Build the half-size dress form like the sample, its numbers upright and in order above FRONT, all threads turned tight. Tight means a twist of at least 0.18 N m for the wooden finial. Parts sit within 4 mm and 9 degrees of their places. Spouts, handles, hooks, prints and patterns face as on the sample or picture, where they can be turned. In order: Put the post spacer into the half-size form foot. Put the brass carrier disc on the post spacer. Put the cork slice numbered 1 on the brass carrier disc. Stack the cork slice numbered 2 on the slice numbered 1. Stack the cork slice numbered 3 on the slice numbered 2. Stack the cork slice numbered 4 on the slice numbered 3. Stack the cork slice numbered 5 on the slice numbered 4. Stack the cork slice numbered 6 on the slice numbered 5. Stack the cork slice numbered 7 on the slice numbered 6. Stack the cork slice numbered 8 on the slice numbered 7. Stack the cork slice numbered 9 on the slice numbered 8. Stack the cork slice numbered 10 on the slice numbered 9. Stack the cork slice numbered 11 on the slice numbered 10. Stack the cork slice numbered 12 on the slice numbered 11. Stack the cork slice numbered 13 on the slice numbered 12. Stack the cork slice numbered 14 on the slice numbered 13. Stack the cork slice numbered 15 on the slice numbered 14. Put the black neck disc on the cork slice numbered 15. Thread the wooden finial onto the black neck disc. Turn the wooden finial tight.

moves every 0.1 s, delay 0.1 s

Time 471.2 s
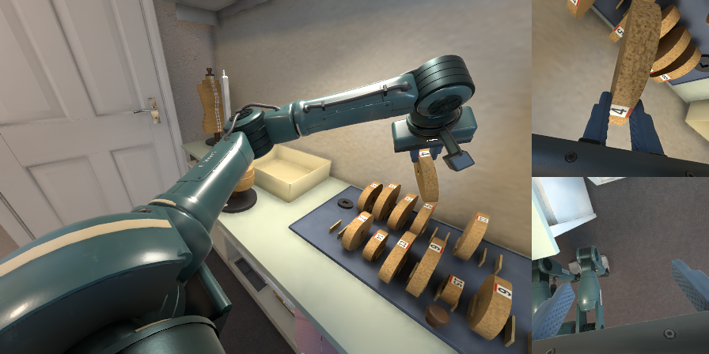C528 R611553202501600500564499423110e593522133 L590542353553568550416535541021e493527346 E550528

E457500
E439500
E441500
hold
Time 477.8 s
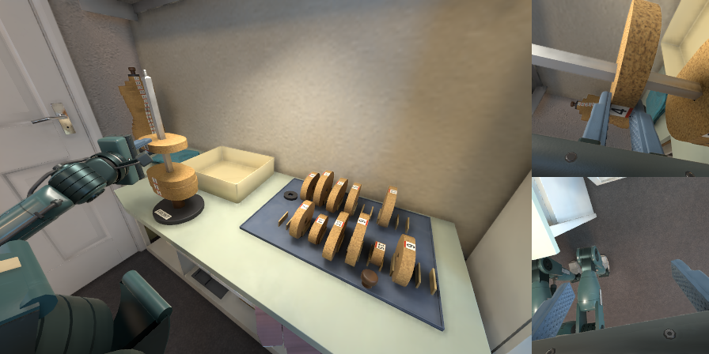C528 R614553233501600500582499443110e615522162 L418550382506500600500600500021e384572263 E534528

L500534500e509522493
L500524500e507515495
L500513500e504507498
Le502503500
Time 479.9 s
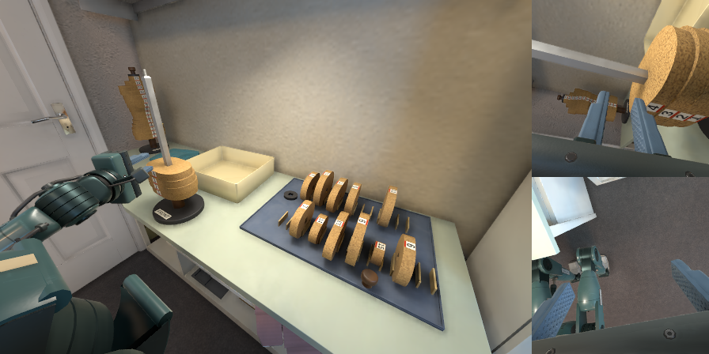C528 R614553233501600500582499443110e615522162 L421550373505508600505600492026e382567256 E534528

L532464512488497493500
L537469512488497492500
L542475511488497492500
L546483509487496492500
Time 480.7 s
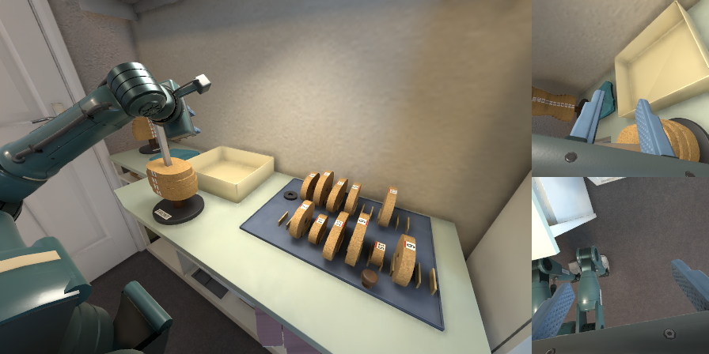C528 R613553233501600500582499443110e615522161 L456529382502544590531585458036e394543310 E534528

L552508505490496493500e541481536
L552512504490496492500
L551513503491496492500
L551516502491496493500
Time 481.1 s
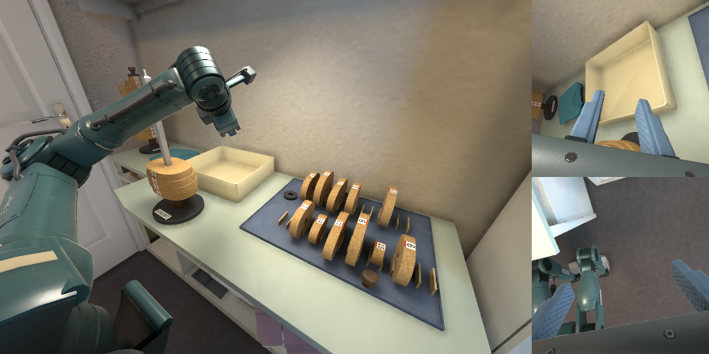C528 R614553233501600500582499443110e615522162 L479532384502557582544573448036e412535326 E534528

L550517502491496493500
L550518502491496493500
L550519502492496492500e539495513
L550520501492496492500e540498511
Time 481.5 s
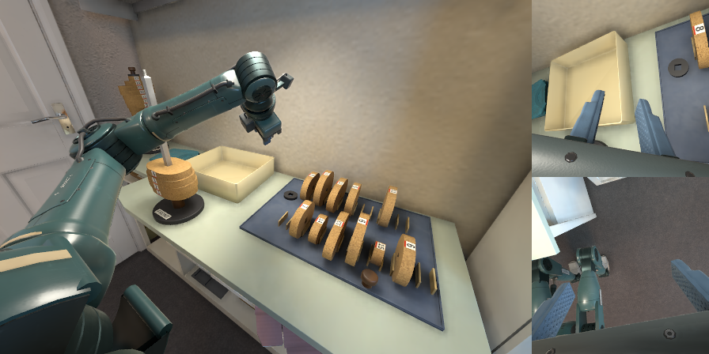C528 R614553233501600500582499443110e615522162 L501540385504568573555559441036e431532336 E534528

L549520501492496492500e540501509
L549522501492496492500
L549522501492496492500
L550522502492496492500
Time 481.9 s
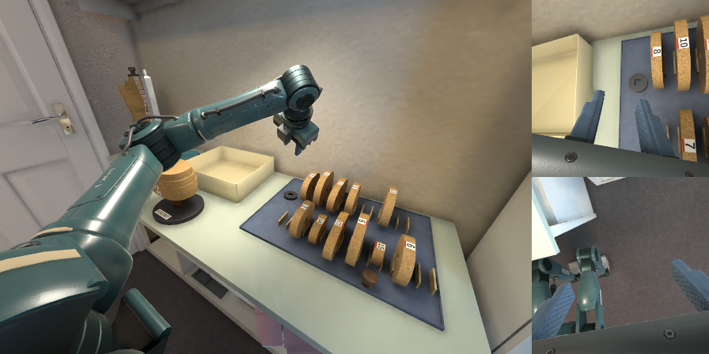C528 R614553233501600500582499443110e615522162 L526550386509577563567542439036e454533340 E534528

L549522502492496491500
L549522501493496491500
L548522502493495491500
L549522502492495491500
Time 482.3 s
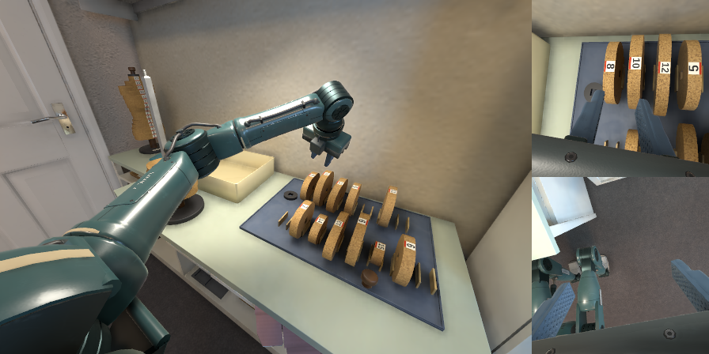C528 R614553233501600500582499443110e615522162 L548560386515583554575526439036e472537339 E534528

L548522503492496490500
L547521503493496490500
L543519503494495491500
L532514503495496493500
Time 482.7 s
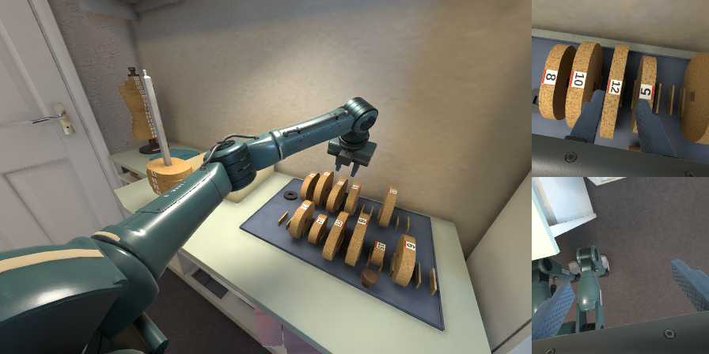C528 R614553233501600500582499443110e615522161 L566569387522586545581509442036e486540335 E534528

L519508503497498495500
L509503502
hold
hold
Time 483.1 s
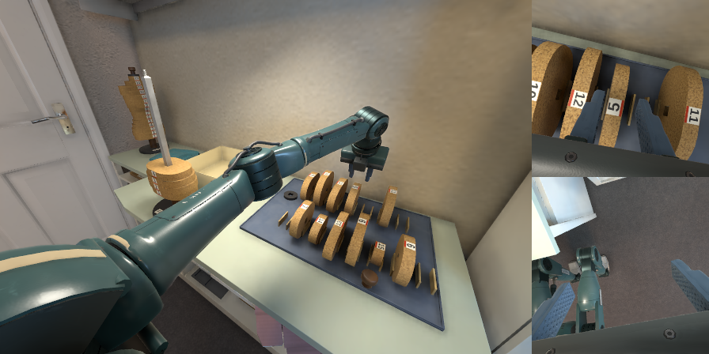C528 R614553233501600500582499443110e615522161 L576574388527587541584500445036e497541330 E534528

hold
hold
hold
L500506501
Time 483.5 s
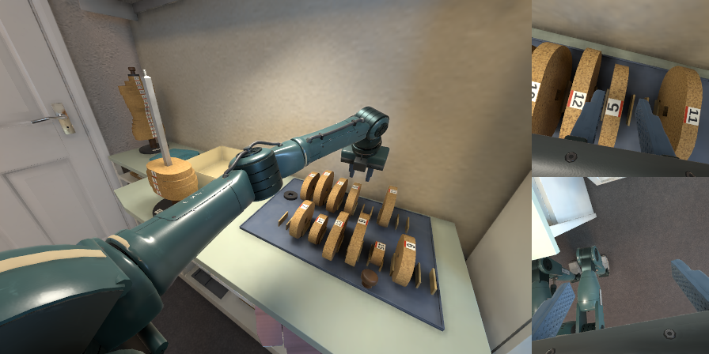C528 R614553233501600500582499443110e615522162 L576574388527587542584500445036e496541330 E534528

L500513502
L500520502
Re500500500 L500523502500501499500e495509503
L500521501
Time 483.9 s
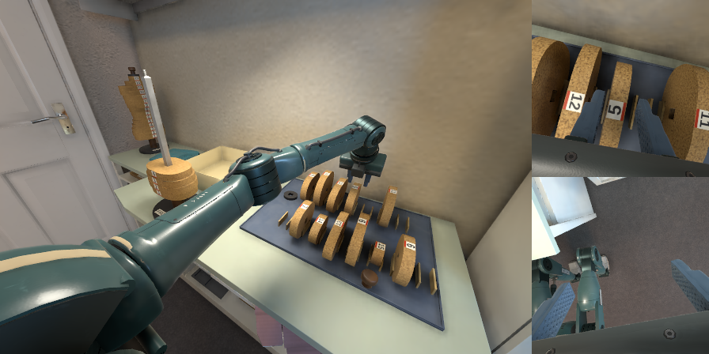C528 R614553233501600500582499443110e615522162 L576581389528587542583500445036e495545331 E534528

L500515500
L500508500
hold
L500500500
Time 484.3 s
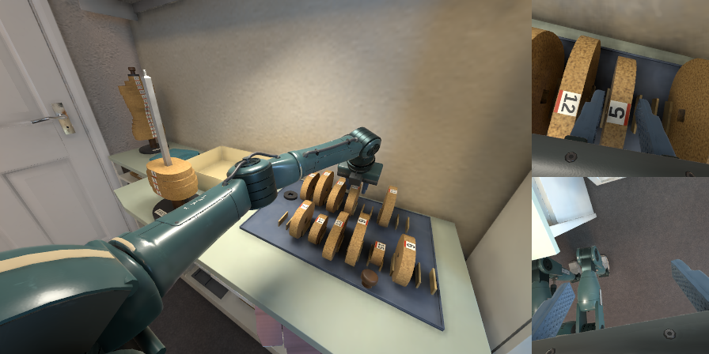C528 R614553233501600500582499443110e615522162 L576586389528586542583500445036e495547331 E534528

hold
L500500500500500500480
hold
hold
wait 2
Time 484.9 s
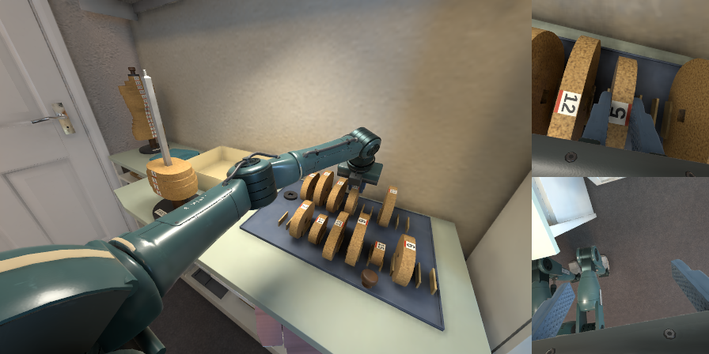C528 R614553233501600500582499443110e615522162 L576586389528586542583500445021e495547331 E534528

hold
L500499500
L500492500
L500483499
L498470498501500501500
L494460496503499502500
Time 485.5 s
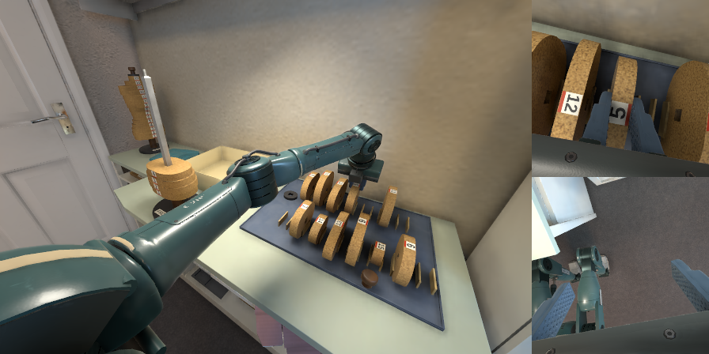C528 R614553233501600500582499443110e615522161 L576581389528587542583500445021e495543331 E534528

L487453493507499503500
L479453490510499504500
L474455488513498505500e474479510
L471456488514498507500
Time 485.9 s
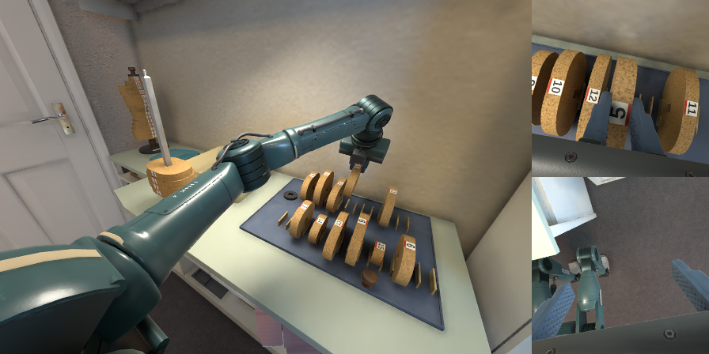C528 R614553233501600500582499443110e615522162 L570563386524583550584508446021e489537334 E534528

L468457489515499508500
L467458489516500509500
L465459490516501510500
L464460491516501510500
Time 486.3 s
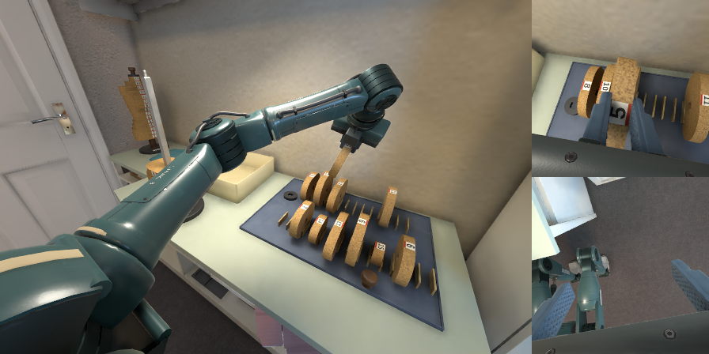C528 R614553233501600500582499443110e615522161 L557544381515571569582529452021e478529336 E534528

L464462493515502511500e473479499
L463463494515503511500
L462465495514503511500
L462467496513504512500
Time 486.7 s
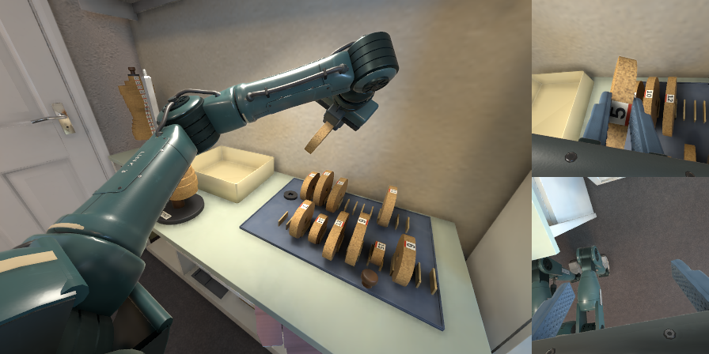C528 R613553233501600500582499443110e615522162 L539524377507553585573555460021e463518336 E534528

L462467497513506512500
L461467497513507512500
L459469499512508511500
L459471500511508511500e453497491
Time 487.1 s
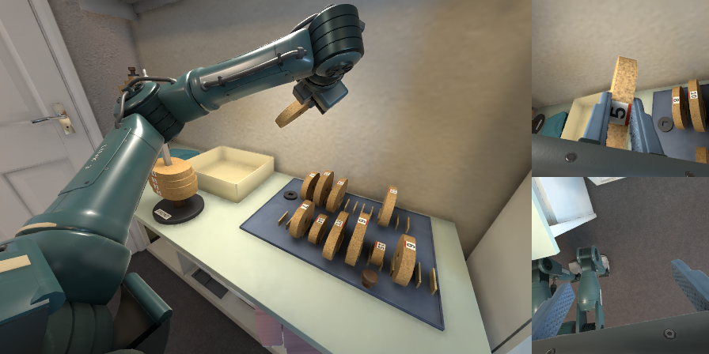C528 R614553233501600500582499443110e615522162 L524512375507538592560572466021e450515335 E534528

L459473501510509511500
L458475501510511511500
L457478502509512510500
L456479503509512510500
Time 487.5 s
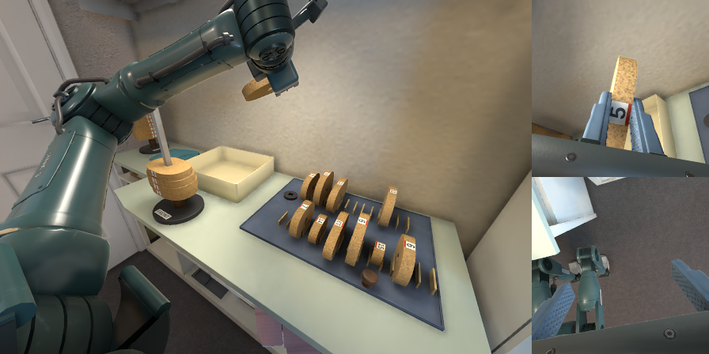C528 R614553233501600500582499443110e615522162 L503498375517523596540588472021e423519329 E534528

L456481503509513509500
L455483504508515508500
L453486505507515508500
L452488504508516507500
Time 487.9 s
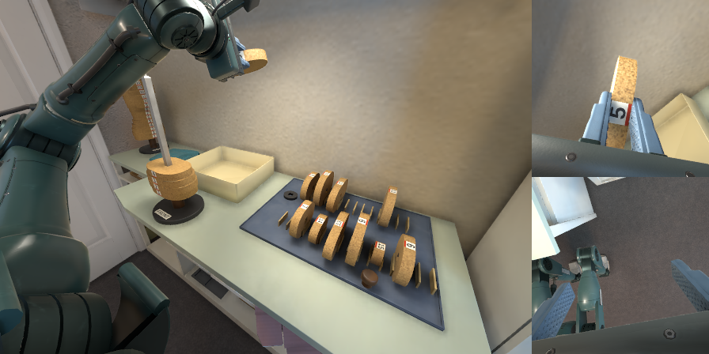C528 R614553233501600500582499443110e615522161 L483490377535514593522595477021e404531319 E534528

L453491504507516506500
L452493505507516506500
L451496505507516505500
L451499505506516504500
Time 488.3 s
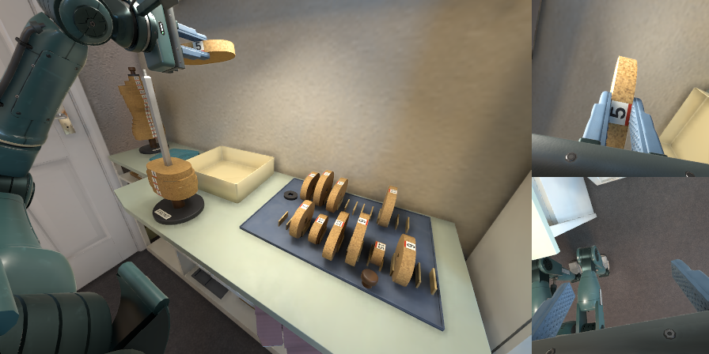C528 R614553233501600500582499443110e615522161 L464487378552509585510598483021e394541310 E534528

L451501504506516503500
L452504503506516503500
L451507502506517502500e499507497
L453508502505517502500
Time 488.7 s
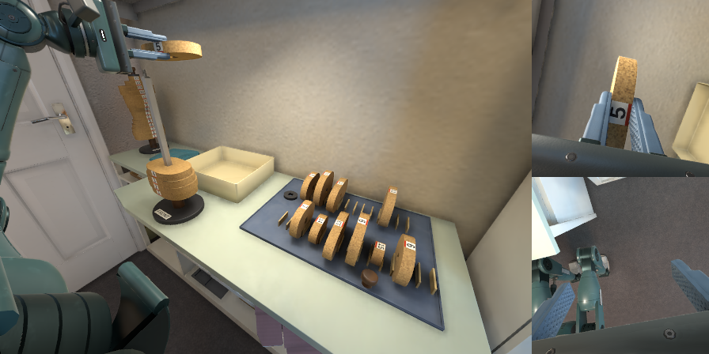C528 R614553233501600500582499443110e615522162 L439488381573505568501600491021e389548303 E534528

L460508501505517501500
L470507499505516500500
L482505498504511500500
L493502499503507500500
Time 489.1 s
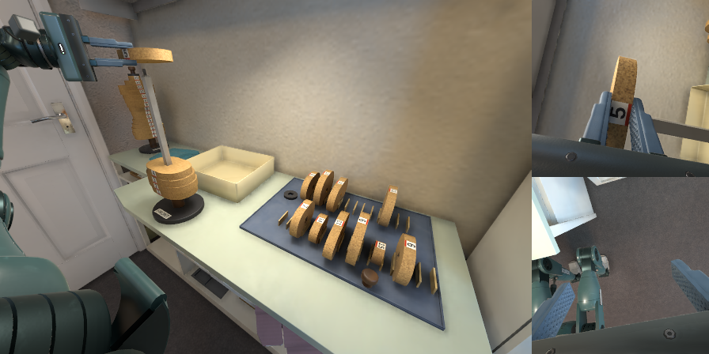C528 R614553233501600500582499443110e615521162 L424491381586502551499600498021e391546305 E534528

hold
L500500500500501500500
hold
hold
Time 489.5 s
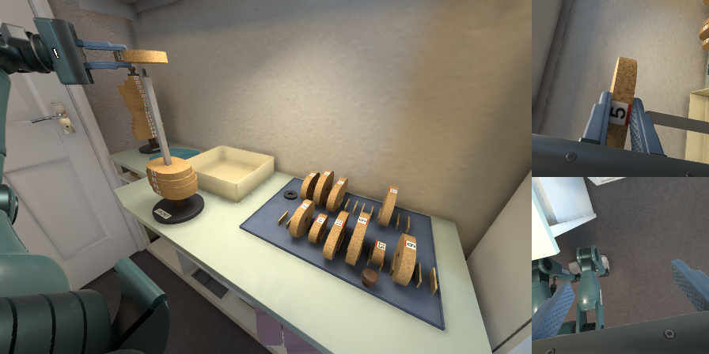C528 R614553233501600500582499443110e615521162 L422492380589501545499600500021e392544306 E534528

L501505500
L501511499
L500515499
L500515500500501500500
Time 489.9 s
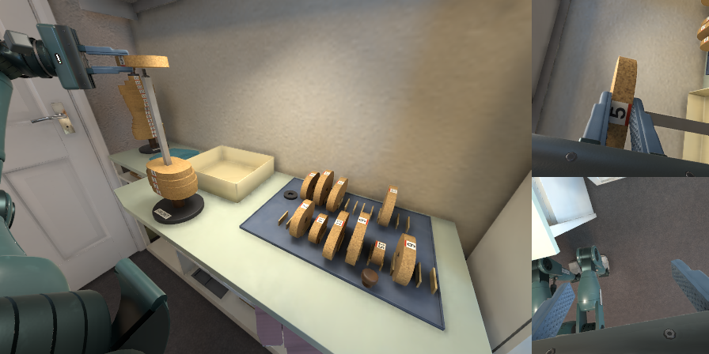C528 R614553233501600500582499443110e615521162 L422495380589501545499600500021e391546305 E534528

L500515500
L500516500
L500525500
L501535500e495519487
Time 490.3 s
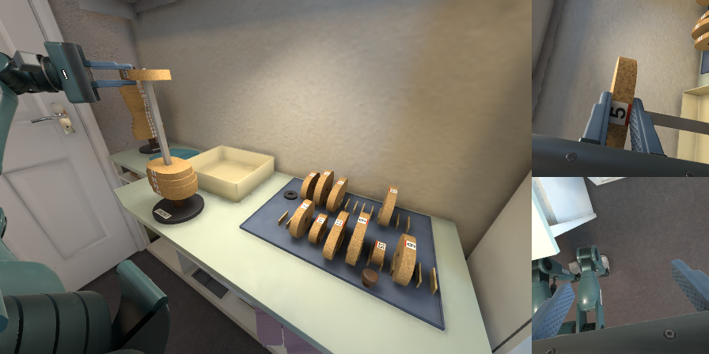C528 R614553233501600500582499443110e615521162 L422504380590501544499600500021e388551300 E534528

L500543500
L500548500
L500551500
L500552499e499524484
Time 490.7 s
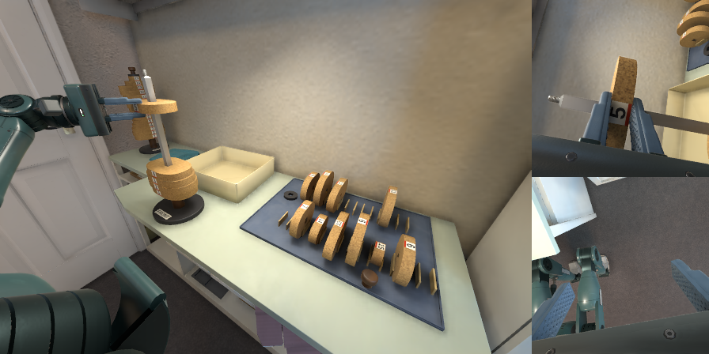C528 R614553233501600500582499443110e615522162 L422525380590501544499600500021e386561292 E534528

L500551499e505531490
L500550500e508532492
L501546500e507525492
L500540500e507521494
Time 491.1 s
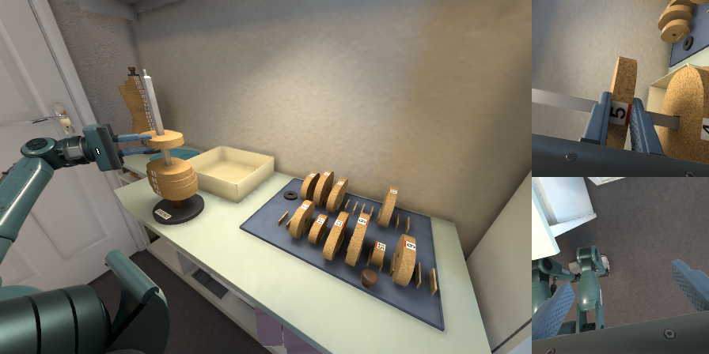C528 R614553233501600500582499443110e615522161 L422547380590501544499600500021e388574288 E534528

L500530500e508519497
L500518500
L500508500500500500500
hold
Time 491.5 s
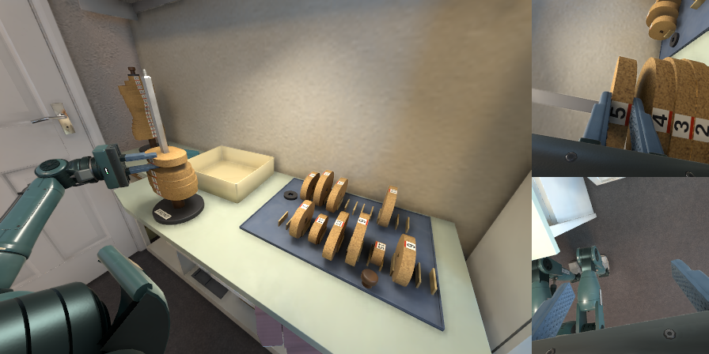C528 R614553233501600500582499443110e615522162 L422556380590501544499600500021e391579287 E534528

hold
hold
L500500500500500500510
L500500500500500500505
hold
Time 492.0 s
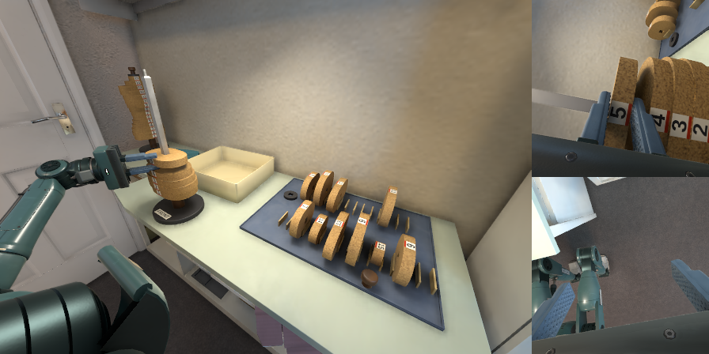C528 R614553233501600500582499443110e615522162 L422556380590501544499600500029e391579287 E534528

hold
L497500498
L492500496
L485500493
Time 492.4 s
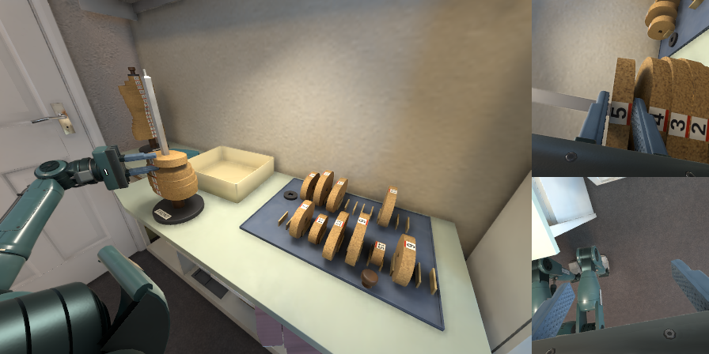C528 R614553233501600500582499443110e615522161 L421557379590501544499600500026e390579286 E534528

L480500490
L477497484499499500500
L477493477496497500500
L484487471491495501500
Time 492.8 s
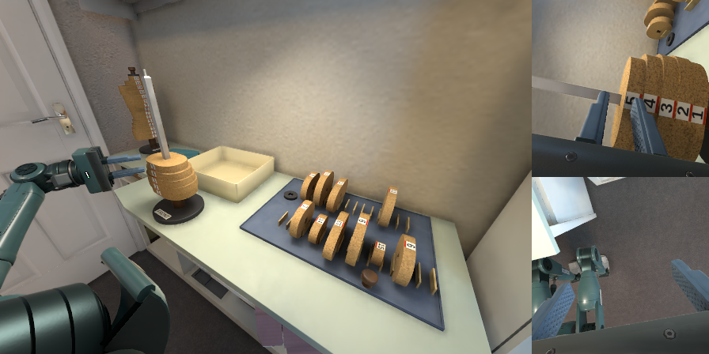C528 R614553233501600500582499443110e615522161 L412556374589502546499600498026e390579284 E534528

L496481468487493501500
L507477468485491502500
L516477471485491502500
L523479475485490502510
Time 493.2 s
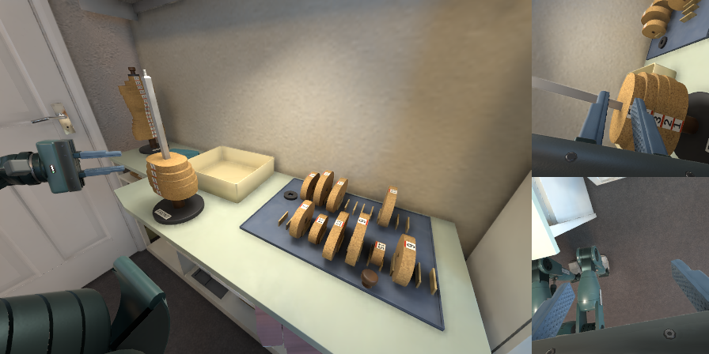C528 R614553233501600500582499443110e615522162 L413546359582515556498597476026e386577268 E534528

L529482480485490502500
L535485485485490502500
L540488490484490502500
L545492494485490502500
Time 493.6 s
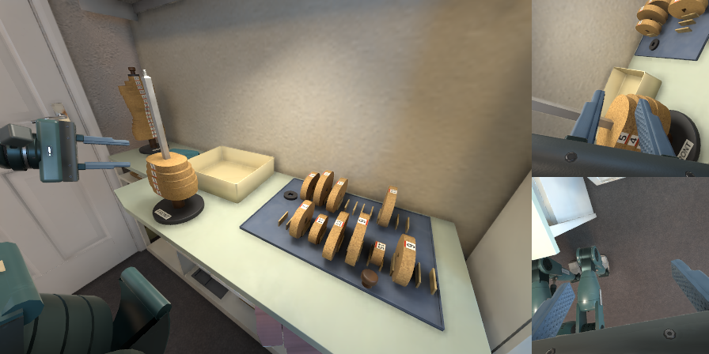C528 R614553233501600500582499443110e615522162 L428539352571532563500589454036e383569260 E534528

L549496497485491502500
L550499500486491502500
L550502502486490502500e495466528
L549504503487490502500e500468540
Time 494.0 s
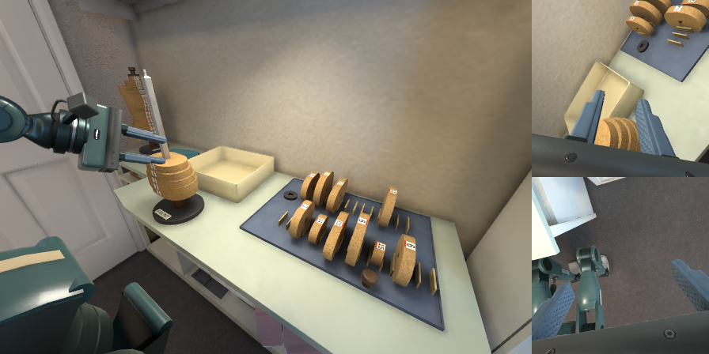C528 R614553233501600500582499443110e615522162 L447538351562546564504579439036e380557263 E534528

L550506504487490502500
L550508504487490502500
L550509503487490502500
L550510502488490503500
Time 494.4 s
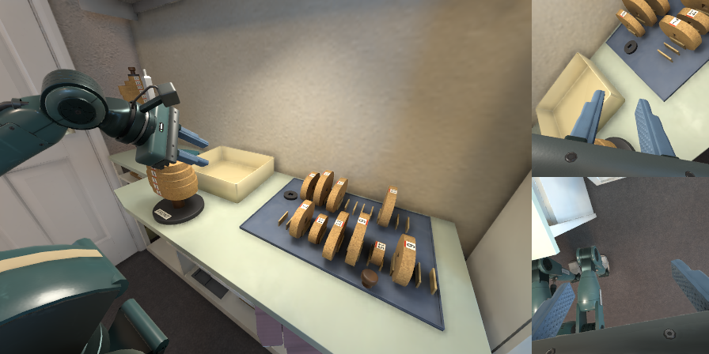C528 R614553233501600500582499443110e615522162 L472541353549562561513564425036e385542293 E534528

L550511502488490503500
L550511501488490503500
L550511499488490503500e563500562
L550511497488490503500e565494549
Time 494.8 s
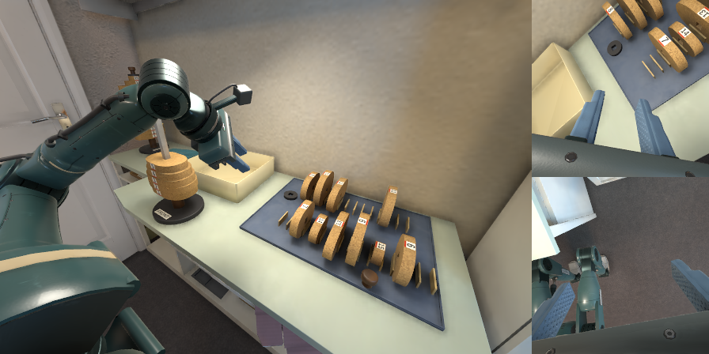C528 R614553233501600500582499443110e615522161 L494546354538575555522550416036e408543325 E534528

L550511495488490504500e567494540
L550512494488489504500e565495531
L550512493488489503500e559486520
L550512491488489503500e553475511
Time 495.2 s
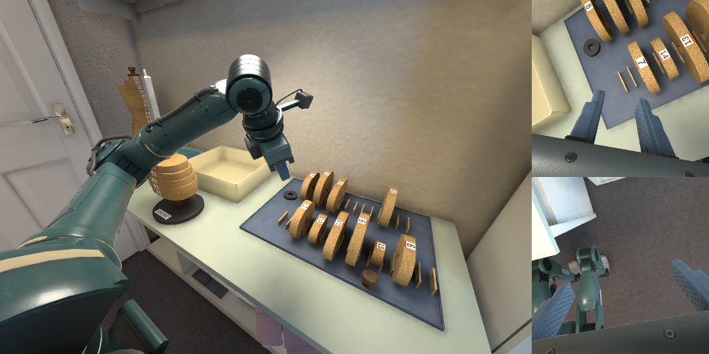C528 R614553233501600500582499443110e615522161 L516551352525586545534535413036e437539338 E534528

L549512490488489503500e551472505
L549511488489488503500e551475501
L549511487489488503500e552482498
L549512486489488503500e554491495
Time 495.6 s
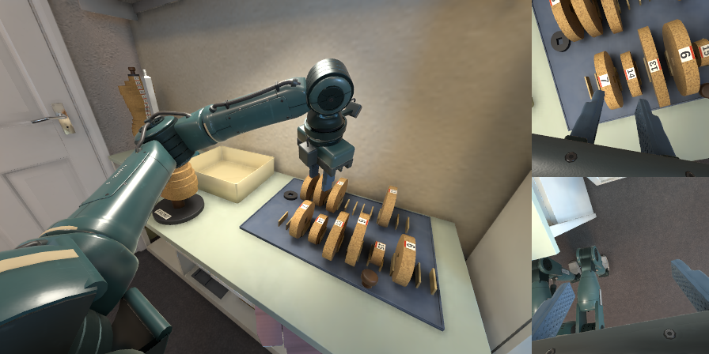C528 R614553233501600500582499443110e615522162 L535556347515593534547524415036e454530340 E534528

L548512485489488502500e553498492
L548512483489488502500e554501488
L548513481490487502500e552503484
L547515480490486502500e552505480
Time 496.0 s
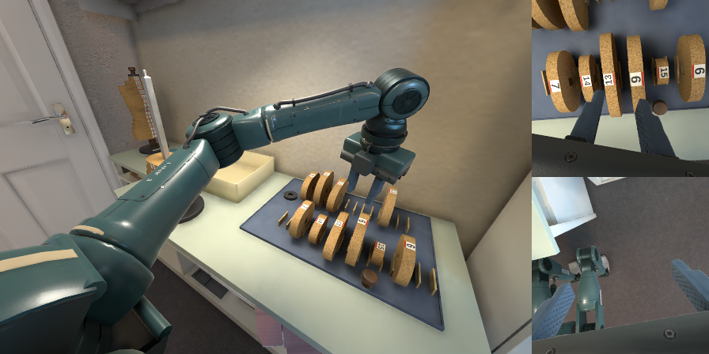C528 R614553233501600500582499443110e615522161 L556561341505598519562512422036e478527336 E534528

L546517479490486501500e549507477
L543519479491486500500
L537522480492486500500
L527523485494488500500
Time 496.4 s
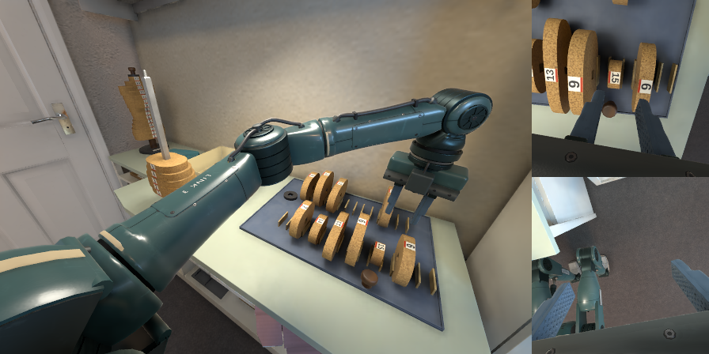C528 R614553233501600500582499443110e615522162 L577571330499600504579503438036e505532323 E534528

L514519492496492499500
L505512497498496499500
L501505500499498499500
L501501500
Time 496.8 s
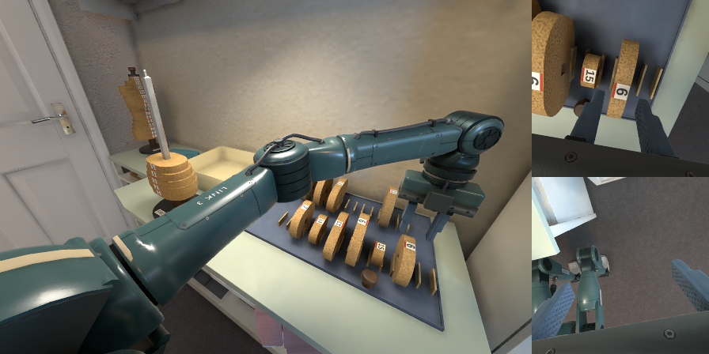C528 R614553233501600500582499443110e615522161 L581576328500600500584500445036e508535321 E534528

hold
hold
L500506500
L500514500
L500522499
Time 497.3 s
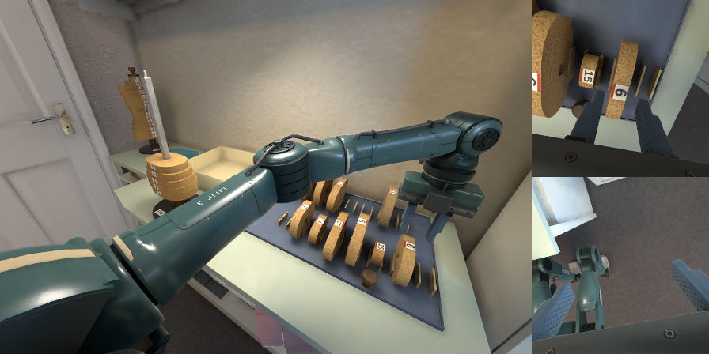C528 R614553233501600500582499443110e615522162 L581578328500600500584500445036e508537322 E534528

L501525499
L501522500
L500517500
L500509500
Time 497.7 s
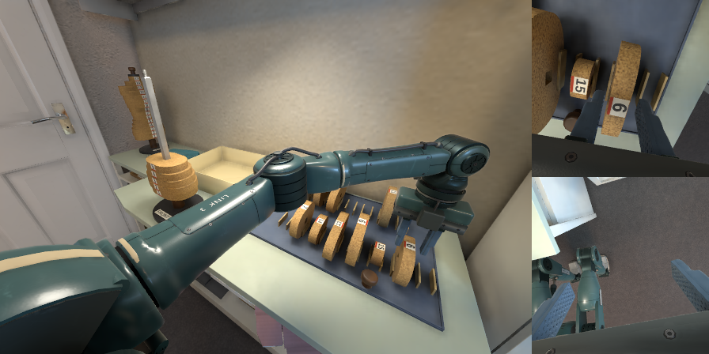C528 R614553233501600500582499443110e615522161 L582587328500600500584500445036e507541322 E534528

hold
hold
L500499500500500500480
hold
